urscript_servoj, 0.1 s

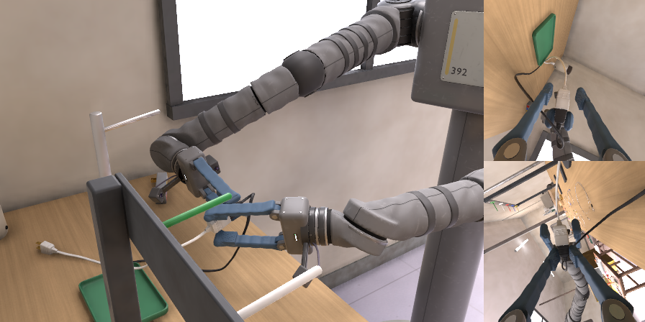R joints 81 4 125 44 79 148 -81, 687 -240 158, 26 96 -9, -28 -1 -96, 20. L joints 49 -14 -25 41 97 -42 38, 737 -226 144, 45 -88 -14, 30 1 95, 50. Camera 1201 241 575, -68 -60 -42, -66 75 -1
servoj([1.4087, 0.0685, 2.1864, 0.7655, 1.3757, 2.5866, -1.4064]) # right
rq_move(213) # right
servoj([0.8588, -0.2458, -0.4421, 0.7071, 1.6968, -0.7404, 0.6714]) # left
rq_move(152) # left

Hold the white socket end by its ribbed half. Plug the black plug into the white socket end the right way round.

servoj([1.3982, 0.0916, 2.1760, 0.7242, 1.4031, 2.5549, -1.3756]) # right
rq_move(253) # right
servoj([0.8161, -0.1990, -0.4734, 0.8170, 1.6615, -0.7481, 0.7597]) # left
